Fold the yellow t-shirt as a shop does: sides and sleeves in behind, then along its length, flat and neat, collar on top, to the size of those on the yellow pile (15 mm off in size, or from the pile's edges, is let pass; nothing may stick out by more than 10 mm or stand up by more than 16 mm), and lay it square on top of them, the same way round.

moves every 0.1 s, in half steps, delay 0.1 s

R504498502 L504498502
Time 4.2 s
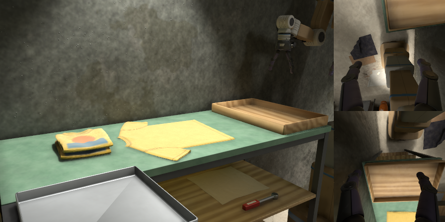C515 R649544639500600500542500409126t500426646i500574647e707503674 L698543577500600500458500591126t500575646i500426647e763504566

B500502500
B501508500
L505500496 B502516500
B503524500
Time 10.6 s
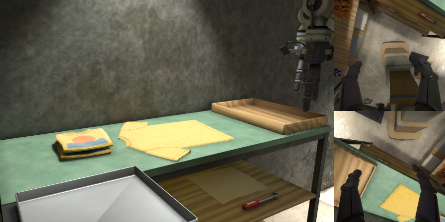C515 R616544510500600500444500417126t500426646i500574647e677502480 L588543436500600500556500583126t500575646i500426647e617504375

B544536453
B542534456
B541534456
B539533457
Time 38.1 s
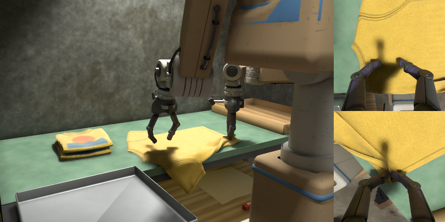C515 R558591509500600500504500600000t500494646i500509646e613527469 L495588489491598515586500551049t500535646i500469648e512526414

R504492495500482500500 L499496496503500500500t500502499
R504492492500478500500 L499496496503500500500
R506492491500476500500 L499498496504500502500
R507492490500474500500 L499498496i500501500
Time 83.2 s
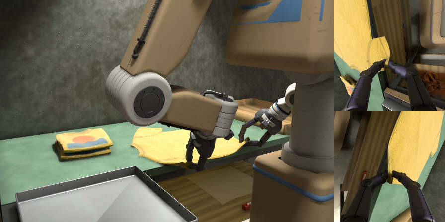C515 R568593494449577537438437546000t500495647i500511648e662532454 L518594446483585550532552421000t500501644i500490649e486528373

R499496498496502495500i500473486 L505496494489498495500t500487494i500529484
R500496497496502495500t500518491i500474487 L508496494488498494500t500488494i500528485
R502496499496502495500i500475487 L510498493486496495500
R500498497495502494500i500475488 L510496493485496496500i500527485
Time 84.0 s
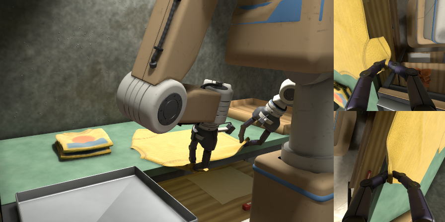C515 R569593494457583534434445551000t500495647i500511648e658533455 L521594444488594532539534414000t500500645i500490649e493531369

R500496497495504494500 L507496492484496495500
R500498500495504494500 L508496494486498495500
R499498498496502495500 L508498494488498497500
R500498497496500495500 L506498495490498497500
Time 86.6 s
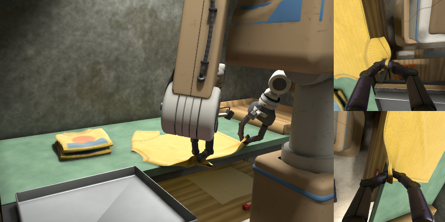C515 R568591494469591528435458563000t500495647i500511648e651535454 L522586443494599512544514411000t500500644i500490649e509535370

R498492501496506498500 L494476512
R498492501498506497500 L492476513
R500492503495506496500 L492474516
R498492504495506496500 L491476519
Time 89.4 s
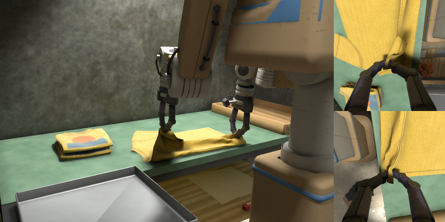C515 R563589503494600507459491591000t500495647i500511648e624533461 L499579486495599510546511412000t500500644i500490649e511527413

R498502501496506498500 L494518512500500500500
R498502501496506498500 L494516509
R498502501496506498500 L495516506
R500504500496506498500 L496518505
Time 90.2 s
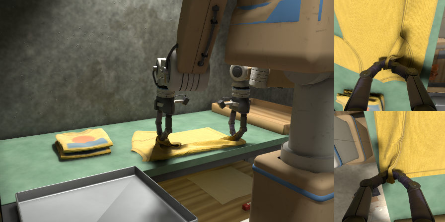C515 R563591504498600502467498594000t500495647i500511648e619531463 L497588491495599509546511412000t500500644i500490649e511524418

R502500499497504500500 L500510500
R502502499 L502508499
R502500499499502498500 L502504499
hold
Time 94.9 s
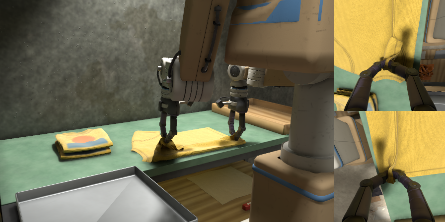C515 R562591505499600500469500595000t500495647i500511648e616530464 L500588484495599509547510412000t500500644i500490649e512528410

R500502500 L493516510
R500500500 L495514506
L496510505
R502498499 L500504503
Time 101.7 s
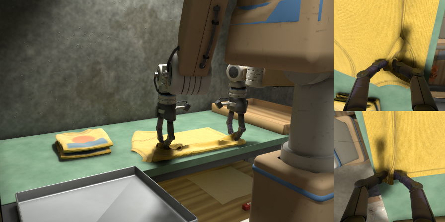C515 R562592507500600499469500595017t500482646i500516645e615529465 L498592488495599509547510412014t500515645i500485646e511525415

R499496506t500491500i500510501 L498496504t500511500i500489500
R500496503t500497500i500503500 L498494504i500496500
R500496503 L498494504
R499496506 L498496504
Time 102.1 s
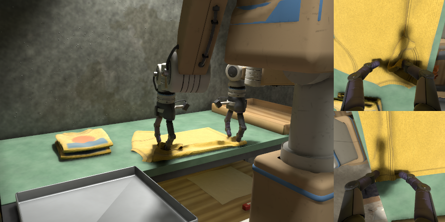C515 R561592509499600500469500595044t500469646i500530647e614529466 L497592489495599509547510412044t500531646i500470646e511524417

R499496506 L498496504
R499496506 L500496503
R499496506 L500496503
R498496504 L498496504
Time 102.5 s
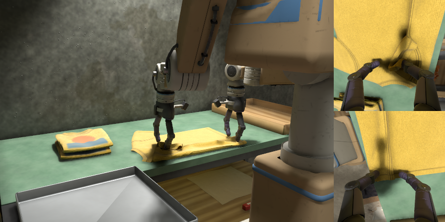C515 R561592510499600500469500595044t500469646i500530647e613528467 L496592490495599509547510412044t500531646i500470646e511523418

R500496503
L498496501
L500496500
hold
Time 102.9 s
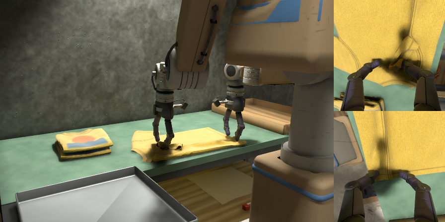C515 R561592511499600500469500595044t500469646i500530647e613528468 L496592491495599509547510412044t500531646i500470646e510522419

R502498499
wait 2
R500496500 L500496500504504502500
R500494500 L501496504507506502500
R500494500 L501494509508508504500
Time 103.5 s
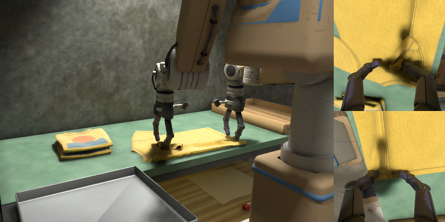C515 R561592511499600500469500595044t500469646i500530647e613528468 L496592492494599511545512412044t500531646i500470646e510523419

R500494500 L502494513508508504500
R498492501 L500494517510506503500
R500490503 L501492519510506503500
R500490503 L501492519510506503500
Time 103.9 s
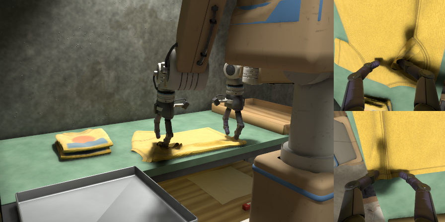C515 R560591512499600500469500595044t500469646i500530647e612527468 L496591496492598517540519410044t500531646i500470646e510523418

R500490503 L500494517508508504500
R498490501503496500500 L500494517509508506500
R498490501506494501500 L499494516511506505500
R500490500507492502500 L499494513510506503500
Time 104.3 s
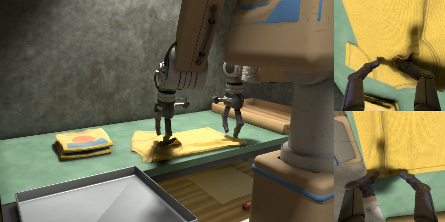C515 R560589513499600501468499595044t500469646i500530647e612527469 L496590500490597524534526410044t500531646i500470646e510523419

R501490502507492502500 L501494514510508503500
R500488503507494502500 L501494514510508503500
R500486503507494502500 L499494516510506503500
R498484504507492502500 L499494513510506503500
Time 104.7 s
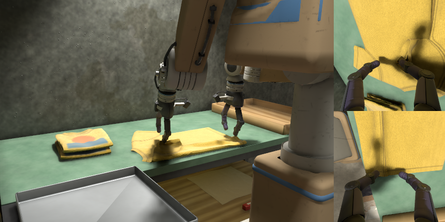C515 R559587514497600506463493593044t500469646i500530647e614528468 L495590504490595531529533410044t500531646i500470646e509523419

R498484504508492501500 L501494512510508503500
R498484504510488503500 L501492512508508501500
R499482506509484506500 L500490510508506501500
R498480507510482507500 L500488510508506501500
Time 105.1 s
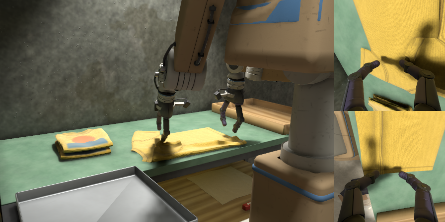C515 R558584515494599512456487589044t500469646i500530647e617529469 L495589507490592537524539411044t500531646i500470646e509523418

R498480507512482506500 L501486509508506501500
R498480507512482506500 L502482506508506501500
R498478507510482507500 L501482502507506502500
R497476510509482506500 L499478498507504502500
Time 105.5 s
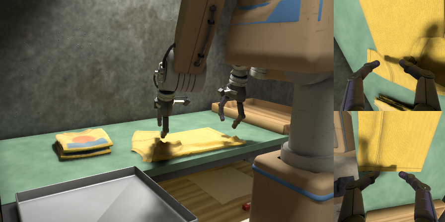C515 R557580517487597519445477580044t500469646i500530647e620530468 L495586510491590543519544412044t500531646i500470646e509524417

R497478510506484505500 L499472496506502501500
R498476507508484507500 L501466494503502500500
R498476507508484507500 L501462494503502500500
R499476508508484507500 L501460494503502500500
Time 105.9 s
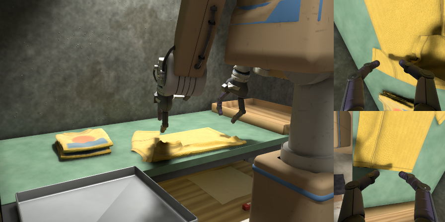C515 R556575519480595522436470571044t500469646i500530647e622531466 L495580509491588546517547413044t500531646i500470646e509525414

R498480507506484505500 L501462494503502500500
R500486503506484505500 L501472494503504500500
R498488501508486507500 L501480494503502500500
R499492498505492504500 L502488496503500500500
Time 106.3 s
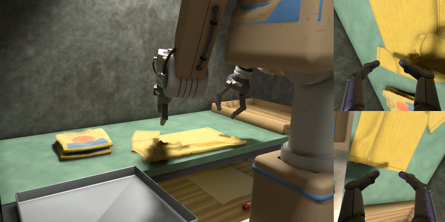C515 R556572521473593524430464562044t500469646i500530647e622532464 L495573508491587548515549414044t500531646i500470646e509526413

hold
R502498499500498500500
hold
hold
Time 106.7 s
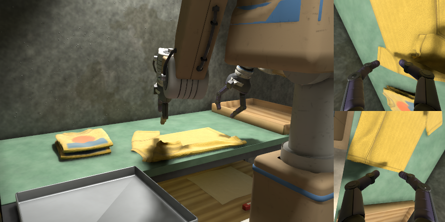C515 R556572521471593524429462559044t500469646i500530647e622532463 L495573508491587549515550415044t500531646i500470646e509527412

L500502490497498500500
L501508482494496499500
L502516469494494499500
L502522459493492498500
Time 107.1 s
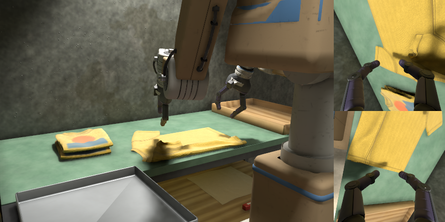C515 R556572521471593524429462559044t500469646i500530647e622532463 L495574506491588547517548414044t500531646i500470646e509527411

L503528453493492498500
L503530456494494499500
L501530464494494499500
L502530476492494499500
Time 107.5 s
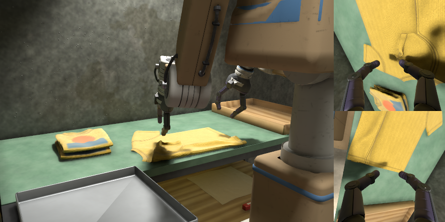C515 R556572521471593524429463559044t500469646i500530647e622532463 L496581496490590542522544413044t500531646i500470646e510530405

L502530489493496498500
L499528498494498499500
L500524503
L499518506497500500500
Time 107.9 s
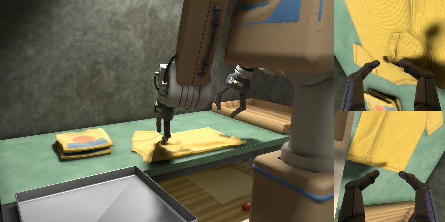C515 R556572521471593524429462559044t500469646i500530647e622532463 L495589495489592537525539411044t500531646i500470646e509530405

L499508508
L497500510500502500500
L496496515
L497496517503502500500
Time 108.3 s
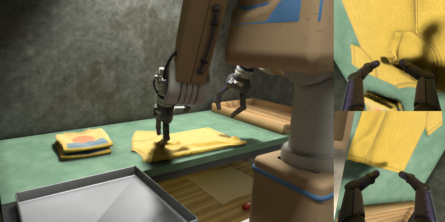C515 R556572521471593524429462559044t500469646i500530647e622532463 L495590497490592537524538411044t500531646i500470646e509529408

L497496520
L497496522503502500500
L498496524
L497496522503502500500
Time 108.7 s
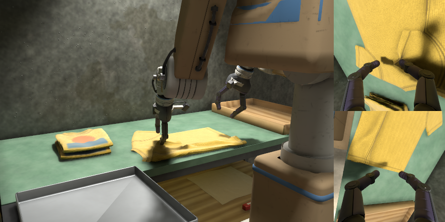C515 R556572521471593524429462559044t500469646i500530647e622532463 L494590502490592538523539411044t500531646i500470646e509527412

L497496520
L499494518503502500500
L497486517
L498478514504500502500
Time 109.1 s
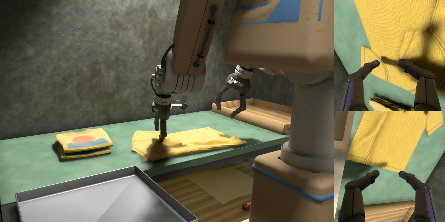C515 R556572521471593524429462559044t500469646i500530647e622532463 L493589507491591540522541411044t500531646i500470646e508524417

L498472511506500501500
L498472507506500501500
L498482501
hold
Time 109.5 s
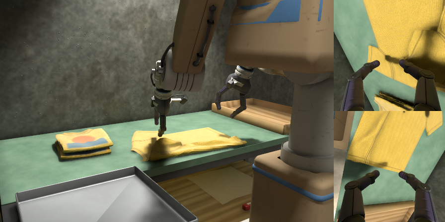C515 R556572521471593524429462559044t500469646i500530647e622532463 L492585510490590543522544413044t500531646i500470646e508523417

hold
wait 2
Re498498511
hold
Re495494516
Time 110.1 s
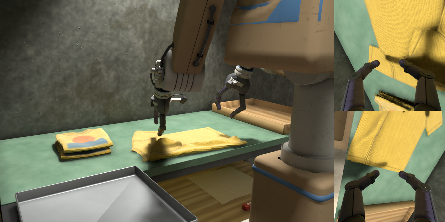C515 R556571521472593525429462559044t500469646i500530647e622532463 L492584510490590543522544413044t500531646i500470646e508524417

L502496499
Re492492523
Re491490529
Re492488530
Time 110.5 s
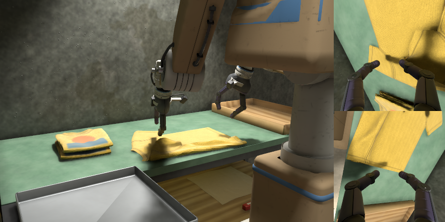C515 R556572521472593525429462559044t500469646i500530647e622531466 L492584510490590543522544413044t500531646i500470646e508523417

Re492486533
Re494484539
Re497482544
Re502480550
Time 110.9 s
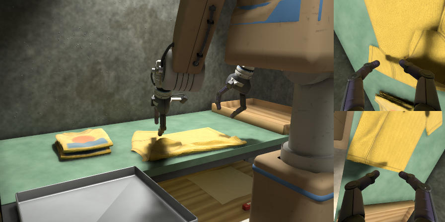C515 R556571521471592525429462559044t500469646i500530647e621529473 L492584510490590543522544413044t500531646i500470646e508523417

Re507476554
Re512472558
R499496498e518466561
Re519464560
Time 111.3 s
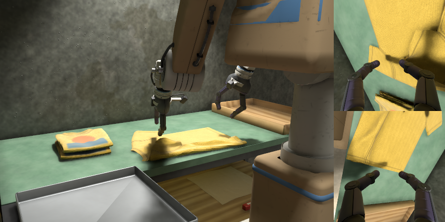C515 R555572521471592525429462559044t500469646i500530647e625523487 L492584510490590543522544413044t500531646i500470646e508523417

Re520458562
Re519456560
Re514452557
Rt500498500i500503500e509448553 Lt500503500i500497500
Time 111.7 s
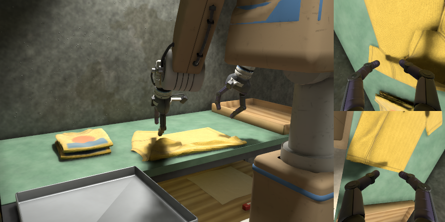C515 R556572521472593525429462559044t500469646i500530647e628516496 L493584510490590543522544413044t500531646i500470646e508523417

R502496499498500501500t500493500i500508500e506460535 L499490498t500510500i500490500
R500494500497502502500t500493500e502482516 L499482498502498499500
R497492500495504504500e498494507 L498474501502494496500
R493490500494504505500 L497472502502492493500
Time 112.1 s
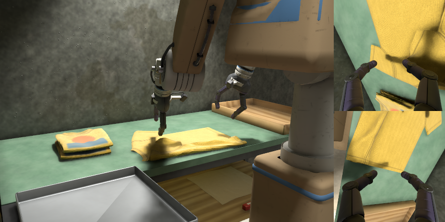C515 R556571522471593524430462561057t500463646i500536647e630509503 L492582510490590543523544413061t500540646i500462646e508523417

R488486504492506506500 L496470505503490490500
R486484505491510509500 L496470508502486489500
R486484508490512510500 L495468511503484488500
R484484509490512510500 L494470512505482486500
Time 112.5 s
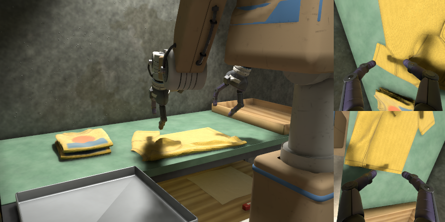C515 R553569523467592520436463567059t500462646i500537647e629508504 L491576512493589544534544417064t500541646i500460646e509523419

R481480509488512511500 L492470513505480484500
R483478510487514512500 L492472513506480481500e496484518
R480478510485516513500 L491472514506478481500e492484516
R477478512483518515500 L491472514507476480500e493484518
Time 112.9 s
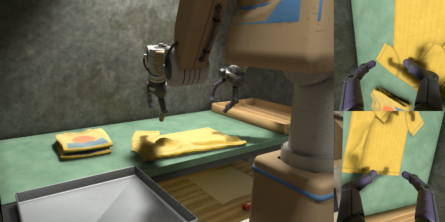C515 R549566525462591515446465576059t500462646i500537647e628507505 L490571515497588547551542425064t500541646i500460646e510521421

R477476512483518515500 L492472516507474480500e494484519
R477474512485518516500 L490472517507474480500e493484518
R477476512483518517500 L490476517506474478500e491484519
R478476514482518516500 L490476517508474477500e491484519
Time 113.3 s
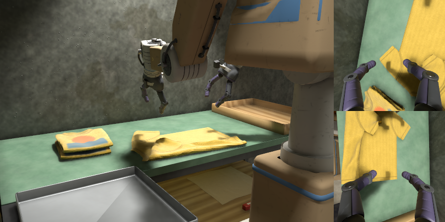C515 R543561528453588509461470587059t500462646i500537647e627506505 L488565520501586551570536439064t500541646i500460646e509518424

R478476514483518515500 L490478517509474479500e495484516
R477476512485518516500 L490478517507474480500e496484515
R475476510485518516500 L491480514507476480500e493484515
R478476511483518515500 L491480514507476480500e489484513
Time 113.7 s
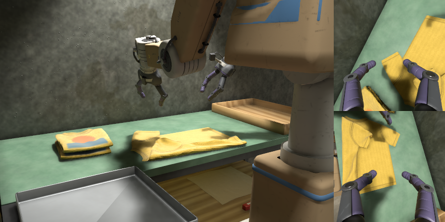C515 R538557532445583505476478595059t500462646i500537647e625505505 L486561524504582557586526456064t500541646i500460646e508516427

R478476511485518513500 L492482516507476480500e487484512
R480480510485516513500 L491484514506476481500e491488511
R480480510485514513500 L492484513507478482500
R483480507489514513500 L494486512505482484500
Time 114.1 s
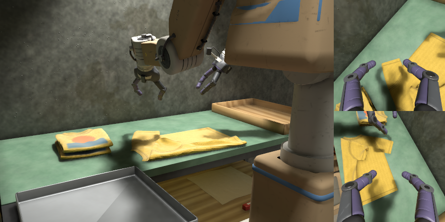C515 R533552535437578502490489599059t500462646i500537647e623505505 L484558528506579562595514473064t500541646i500460646e507514429

R485482506491514511500 L494488509505484486500e490486510
R486484505490512510500 L496488508505484486500e489490505
R488486504490508507500 L495490506505486489500e493490508
R491488504493508508500 L496492505503488490500
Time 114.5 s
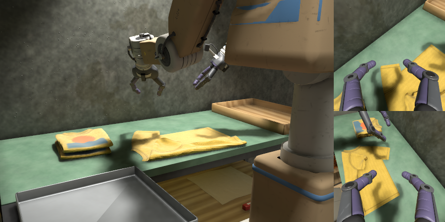C515 R529549536431573502500497600059t500462646i500537647e622505505 L482556531506576565599504486064t500541646i500460646e506512431

R494490502496506505500 L498492501502492493500
R497494500497504502500 L500494500502496496500
hold
R499496496
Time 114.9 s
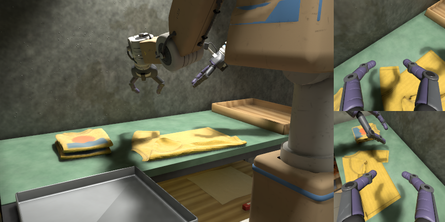C515 R528548538429571503504500600059t500462646i500537647e621505505 L482555532506574567600500491064t500541646i500460646e507511431

hold
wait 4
R502496496 L501496494
hold
hold
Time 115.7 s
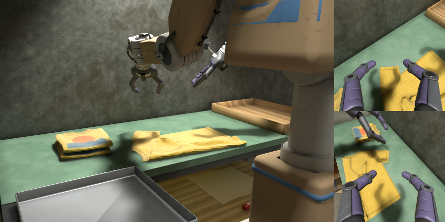C515 R528548537429571503504500600059t500462646i500537647e621505505 L482555532506574567600500491064t500541646i500460646e507511431

hold
R501502494 L502502496
R501512494e492518496 L502512496e495512504
R500526497e489536495 L502526496e495530504
R500540497e489546495 L500540497e495538504
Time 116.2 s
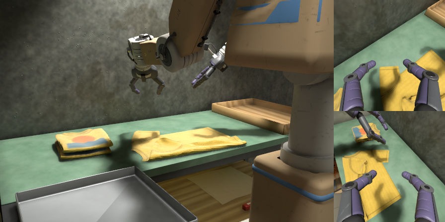C515 R528549537429571503504500600059t500462646i500537647e621507504 L482557532506574567600500491064t500541646i500460646e507513431

R500550497e491548494 L500550497e492538503
R500550497e494546495 L500550497e494538502
R502544496e493544498 L499544496e495540504
R500538497e494542499 L502538496e495538504
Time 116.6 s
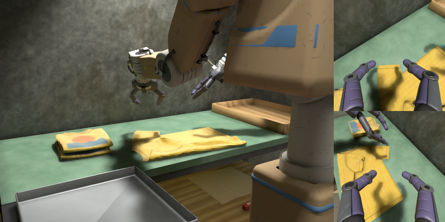C515 R528561537429571502504500600059t500462646i500537647e620518502 L482568532506574566600500491064t500541646i500460646e507522431

R500538497e494542499 L502538496e494538502
R500540497e494542499 L500538497e490540503
R500538497e494544499 L499538496e487540502
R500538497e494542499 L499538496e488538501
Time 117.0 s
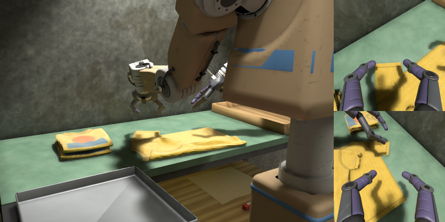C515 R528570537429571503504500600059t500462646i500537647e619528502 L482577532506574567600500491064t500541646i500460646e506532431

R501538494e494542499 L500538497e492538503
R502530496e493540500 L500530497e496538505
R500516497e491530501 L500516497e499530506
Re493512500 Le498510504
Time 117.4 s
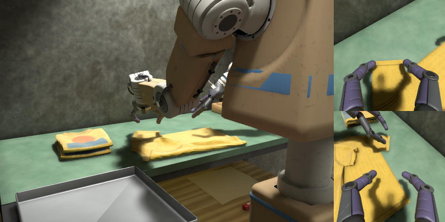C515 R528578537429571503504500600059t500462646i500537647e619538501 L482586532506574567600500491064t500541646i500460646e505542431

hold
hold
hold
hold
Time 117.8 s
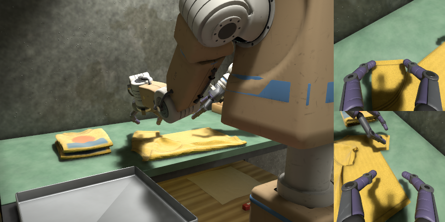C515 R528579537429571503504500600059t500462646i500537647e618540501 L482586532506574567600500491064t500541646i500460646e506544431

L501496492497494500500
R501498494 L504492485494488499500
R500500493 L510490476494488499500e508516487
R499500491 L514488468496488501500e505522479
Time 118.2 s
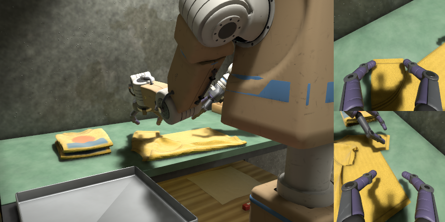C515 R527579537429571503504500600059t500462646i500537647e618540501 L482586531504576565600500495064t500541646i500460646e507545430

R497502490 L515486459494488499500e504524472
R497502490 L516484454496488498500e503524470
R496504488 L517486448496488498500e504526468
R495506486501502502500 L517486445494488499500e505524469
